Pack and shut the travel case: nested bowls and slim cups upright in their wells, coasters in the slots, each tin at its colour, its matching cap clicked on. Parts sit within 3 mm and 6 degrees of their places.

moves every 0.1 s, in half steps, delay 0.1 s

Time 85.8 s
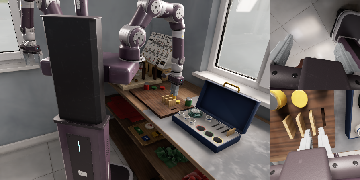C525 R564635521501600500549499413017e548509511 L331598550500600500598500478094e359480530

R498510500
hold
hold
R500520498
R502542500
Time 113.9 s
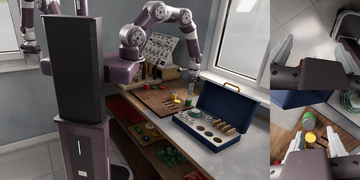C525 R591631524500600500471500404052e557515507 L332598550500600500598500478094e359480530

R504526504
R500508500
hold
hold
hold
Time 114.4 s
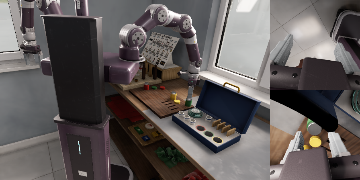C525 R592637526500600500470500404055e559520509 L332598550500600500598500478094e359480530

hold
hold
hold
R500498496
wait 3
R500520502
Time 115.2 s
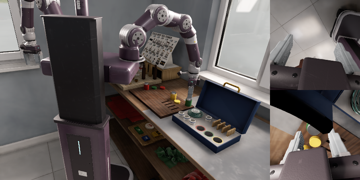C525 R592637526500600501470501404055e559520508 L332598550500600500598500478094e359480530

R500540504
R500546502
R500542500
R500524498
R500506498
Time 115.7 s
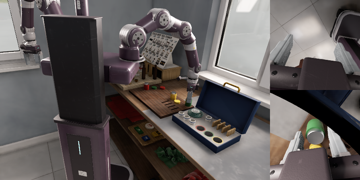C525 R592647527500600500470500405055e560529509 L332598550500600500598500478094e359480530

hold
hold
R500498500500500500460
R500498500500500500460
R500498498500500500460
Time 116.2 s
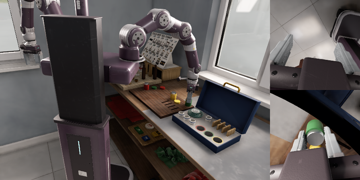C525 R592647527500600500470500405040e560530509 L332598550500600500598500478094e359480530

hold
R500494498
R498472496
R494448490
R487430470
R475426445
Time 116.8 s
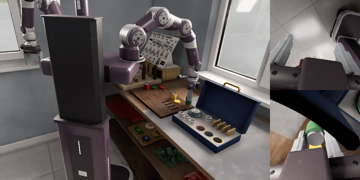C525 R592642526501600501470501404040e559524509 L332598550500600500598500478094e359480530

R466444421
R462470405498498502500
R482488396
R507496390
R519500388500498502500
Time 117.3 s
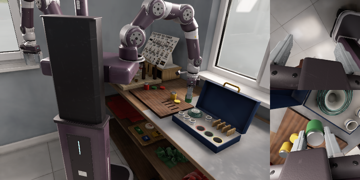C525 R585630505501600501471501404040e557508496 L332598550500600500598500478094e359480530

R521500388
R521500388498498500500
R521498388
R521498388498498498500
R521500388
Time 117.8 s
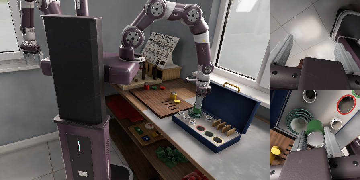C525 R591630476500600501473501404040e561509475 L332598550500600500598500478094e359480530

R520506392498498500500
R518510398
R516518414
R512528432
R507538458
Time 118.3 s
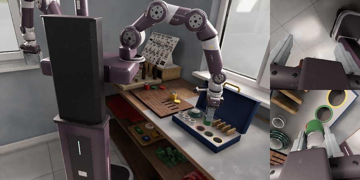C525 R596632449500600501474501403040e562514457 L332598550500600500598500478094e359480530

R504542480
R500528492
hold
R500498500
hold
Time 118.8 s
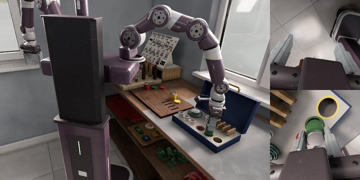C525 R597640443500600501474501403040e563522453 L332598550500600500598500478094e359480530

hold
hold
hold
R500500502
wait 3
R500504500498498500500
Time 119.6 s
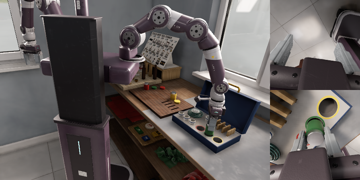C525 R597640443500600501474501403040e563522454 L332598550500600500598500478094e359480530

R500510500
R500512500
R500512500
hold
hold
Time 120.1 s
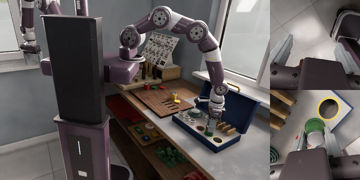C525 R597643443500600500475500403040e564524454 L332598550500600500598500478094e359480530

hold
hold
R500512502
R500524502
R500528500
R500526500
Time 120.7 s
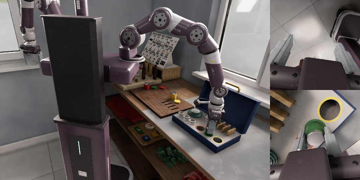C525 R597646443500600500475500403040e564527454 L332598550500600500598500478094e359480530

R500516500
R500504500500500500511
hold
hold
hold
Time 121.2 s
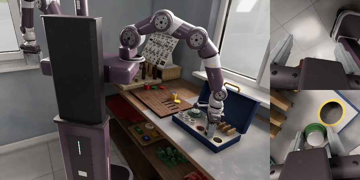C525 R597649443500600500475500403051e565530454 L332598550500600500598500478094e359480530

R498494502
R498472502
R498446506
R489434534
R482438566
R476456591
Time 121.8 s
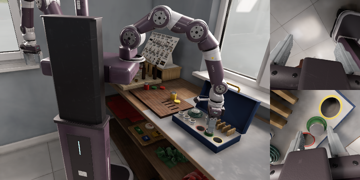C525 R596640446501600500475500403051e563521456 L332598549500600500598500478094e359480530

R474478605
R471492611
R471498613502502502500
R471500613
R471500611
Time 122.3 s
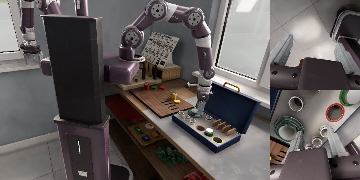C525 R589634473500600499474499403051e562512474 L332598550500600500598500478094e359480530

R471500611502500500500
R471500611
R471500611
R471500611
R471500611502502500500
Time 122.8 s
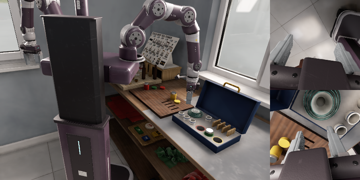C525 R582634503500600499474499403051e558511496 L332598550500600500598500478094e359480530

R471500609502502500503
R469500611
R471500609
R474502601
R478504590504500500500
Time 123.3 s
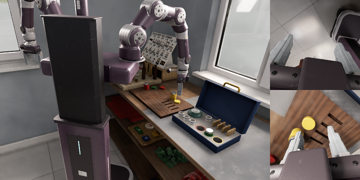C525 R574634532500600499473499404054e550513515 L332598550500600500598500478094e359480530

R482512568
R487516548
R493512524
hold
R500500500
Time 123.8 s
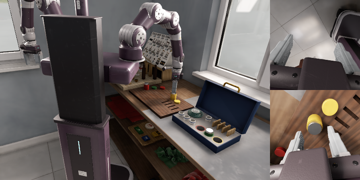C525 R570637548500600500473500404054e546518525 L332598550500600500598500478094e359480530

hold
hold
R500498500
R500508498
R502528498
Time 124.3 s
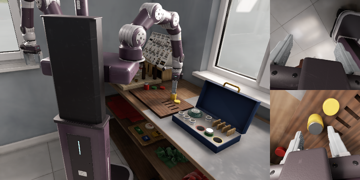C525 R570638549500600500473500404054e546518525 L332598550500600500598500478094e359480530

R502542498
R500544498
R500534498
hold
R500500498
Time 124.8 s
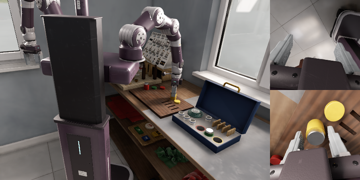C525 R571647549500600500473500404054e547527526 L332598550500600500598500478094e359480530

hold
hold
hold
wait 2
R500498496
hold
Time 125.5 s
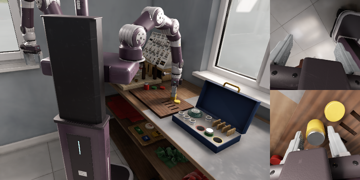C525 R570647549500600500473500404054e547527526 L332598550500600500598500478094e359480530

hold
hold
R500498498500500500460
R500498498500500500460
R500500498500500500460
hold
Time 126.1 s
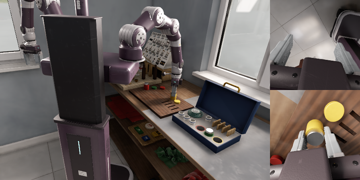C525 R570647548500600500473500404040e547527526 L332598550500600500598500478094e359480530

R500486498
R500460498
R500432496
R500410490
R507410476
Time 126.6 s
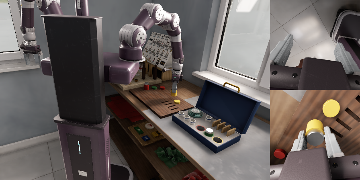C525 R571637548501600501473501404040e546520525 L332598550500600500598500478094e359480530

R515426452498502502500
R524452429498504502500
R532478409500506500500
R536494399
R534498395498504500500
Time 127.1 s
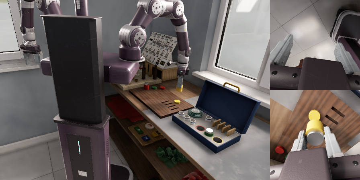C525 R576623532500600501470501405040e548504513 L332598550500600500598500478094e359480530

R532500393498504500500
R532500395498504500500
R530500395498504500500
R530498395498504500500
R530498393498504500500
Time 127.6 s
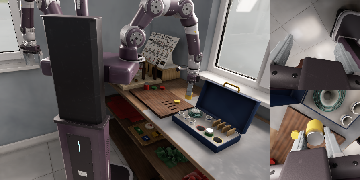C525 R585623504500600501467501406040e555503496 L332598550500600500598500478094e359480530

R528500393498504500500
R528500393498504500500
R528498395498504498500
R526498395498504498500
R526498393498504500500
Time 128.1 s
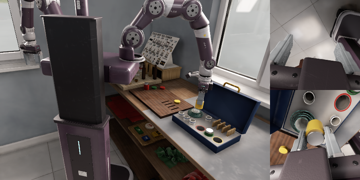C525 R592623476501600501464501407040e559503477 L332598550500600500598500478094e359480530

R526498393498504500500
R526500393498504500500
R524500395498504500500
R526498393498504500500
R524506401496504498500
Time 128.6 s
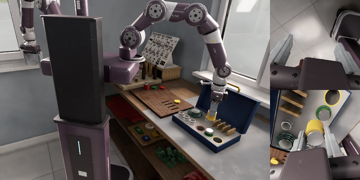C525 R600623448500600501460501408040e561507459 L332598550500600500598500478094e359480530

R520520416496504498500
R515538440
R509552468
R504558486
R502554496
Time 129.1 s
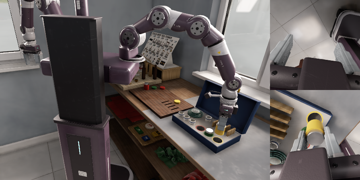C525 R603633432500600500459500409040e563519448 L332598549500600500598500478094e359480530

R500540500
hold
R500502500
hold
hold
R500502502
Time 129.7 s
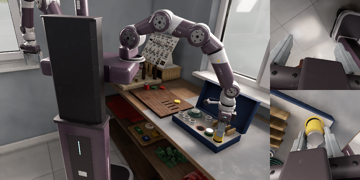C525 R604640431501600500459500409040e564526448 L332598550500600500598500478094e359480530

R500504502502500500500
R500508502
R498510502
R498512502
R500510500
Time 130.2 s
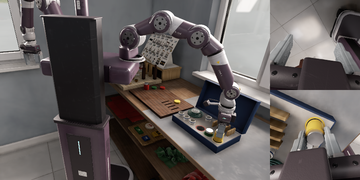C525 R604641431501600501459501409040e564528447 L332598550500600500598500478094e359480530

hold
hold
hold
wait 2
R498498502
hold
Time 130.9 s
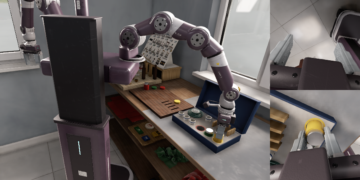C525 R604643431501600501459501409040e564529447 L332598550500600500598500478094e359480530

hold
R500500502
hold
R500500502
R500510500
R500522500
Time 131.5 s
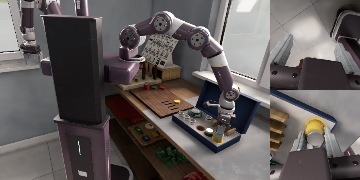C525 R604643432501600500459501409040e564529447 L332598550500600500598500478094e359480530

R500526500
R500526502
R498514502
R500504500500500500511
hold
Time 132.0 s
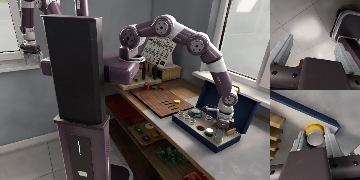C525 R604649432501600500459501409040e565535447 L332598550500600500598500478094e359480530

hold
hold
R498494502
R498470502
R498446506
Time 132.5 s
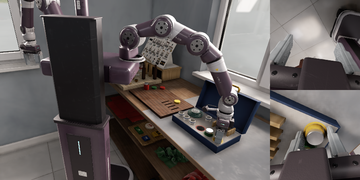C525 R603648432500600501459501409051e565535447 L332598550500600500598500478094e359480530

R491432528
R481432556
R474454583
R470482601
R467496609e492478566 Le498500500
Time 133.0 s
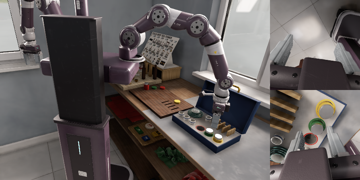C525 R600634445501600500459501409051e563518454 L332598550500600500598500478094e359480530

R467500609
R465500609
R466500607
R464500605
R460500607
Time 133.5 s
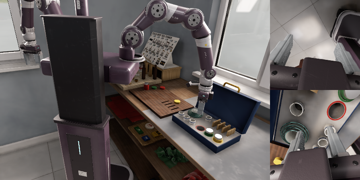C525 R591634474501600500458500409051e562513473 L332598550500600500598500478094e359479530

R458500605
R456500605
R456500603
R454500603
R452500601
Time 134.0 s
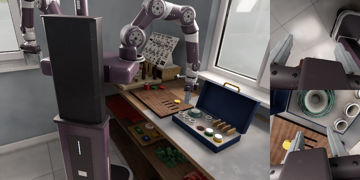C525 R580634502501600500458500409051e557510493 L332598550500600500598500478094e359479530

R450500601
R446500601
R444500599
R444498597
R442498597
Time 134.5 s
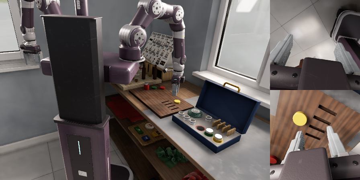C525 R566634529501600500458500409051e548510513 L332598550500600500598500478094e359479530

R440500595
R440500595
R438498593
R436498591502498502503
R432498588
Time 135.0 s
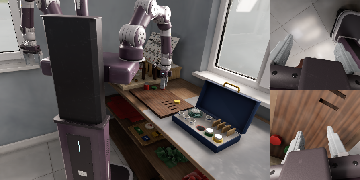C525 R550634554500600500459500409051e535512529 L332598550500600500598500478094e359479530

R432498588
R432500588502500500500
R434500587
R438502579
R444504569
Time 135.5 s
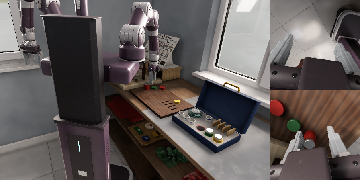C525 R532634578501600500459500409054e520517541 L331598550500600500598500478094e359479530

R457510553
R471516537
R486512518
R496504504
hold
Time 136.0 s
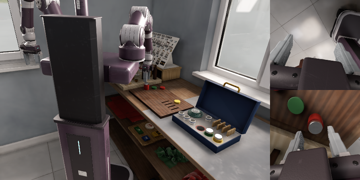C525 R523637589500600500459500409054e513524547 L331598550500600500598500478094e359479530

hold
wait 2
R502500496
R504500496
R504498496
hold
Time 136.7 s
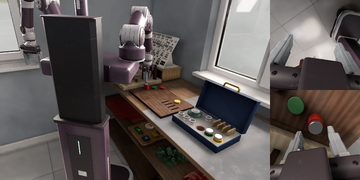C525 R524637589500600500459500409054e514524547 L331598550500600500598500478094e359479530

hold
hold
R500520496
R500540496
R500546496
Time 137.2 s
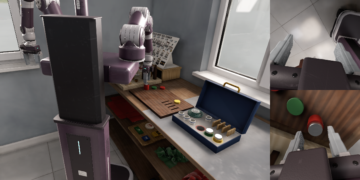C525 R524640588500600500459500409054e514526547 L331598550500600500598500478094e359479530

R502540498
R502524498
R502508498
hold
hold
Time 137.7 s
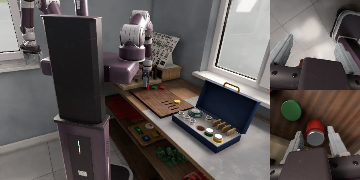C525 R524648588500600500459500409054e514533548 L331598550500600500598500478094e359479530

R500498498500500500460
R500498498500500500460
R502498498500500500460
R502498498
R502494498
R502470498
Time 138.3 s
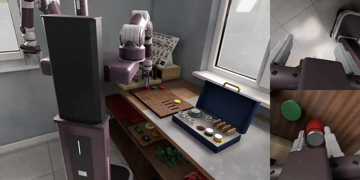C525 R524647588500600500459500409040e514533548 L331598550500600500598500478094e359479530

R504444494
R513420478
R525410463
R543422443
R558444425
